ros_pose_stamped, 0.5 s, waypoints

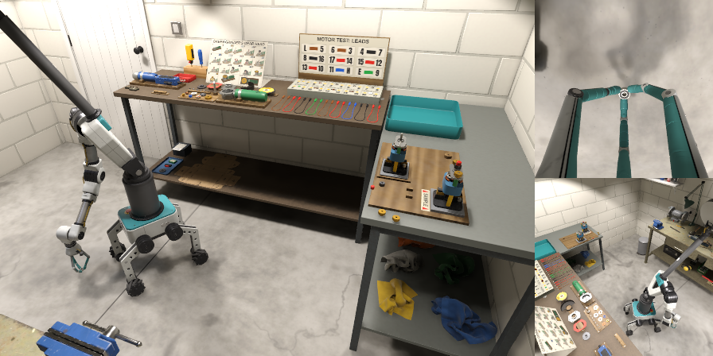R 430 -153 49, 0 0 -100, 100 -9 0, 15, tips 0 -13 198, 12 7 199, -13 8 199. Base. Camera 319 1747 1658, -47 -70 -54, -82 57 -2
pose: {position: {x: 0.4304, y: -0.1528, z: 0.0487}, orientation: {x: 0.740, y: 0.673, z: 0.000, w: 0.001}}
gripper: {position: 0.0153}
thumb: {thumb_x: 0.0000, thumb_y: -0.0126, thumb_z: 0.1983}
index: {index_x: 0.0122, index_y: 0.0069, index_z: 0.1988}
middle: {middle_x: -0.0134, middle_y: 0.0079, middle_z: 0.1992}
base: {forward: 0.0000, left: 0.0000, turn_left: 0.000}

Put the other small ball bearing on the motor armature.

pose: {position: {x: 0.4306, y: -0.1529, z: 0.0525}, orientation: {x: 0.740, y: 0.673, z: 0.000, w: 0.001}}
gripper: {position: 0.0003}
thumb: {thumb_x: 0.0000, thumb_y: -0.0011, thumb_z: 0.1943}
index: {index_x: -0.0038, index_y: -0.0001, index_z: 0.1928}
middle: {middle_x: 0.0037, middle_y: -0.0029, middle_z: 0.1922}
base: {forward: 0.0000, left: -0.0002, turn_left: 0.000}
